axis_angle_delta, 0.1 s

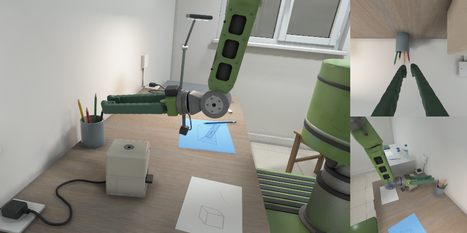R 176 -788 178, -12 -97 -20, 98 -8 -18, 16. Camera 850 -493 438, -92 -13 -37, -17 98 8

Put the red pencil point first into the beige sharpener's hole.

position: -0.1 -0.5 -0.4
